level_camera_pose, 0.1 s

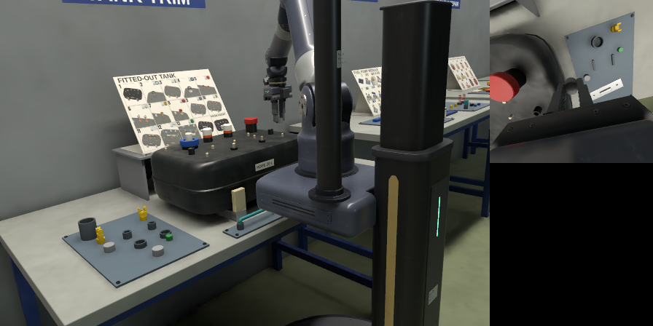R 115 225 1450, 0 100 1, 74 -1 67, 24. Base. Camera 447, -2 26 96, 100 7 0
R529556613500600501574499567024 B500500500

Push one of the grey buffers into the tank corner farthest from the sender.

R529551601500600500574500567000
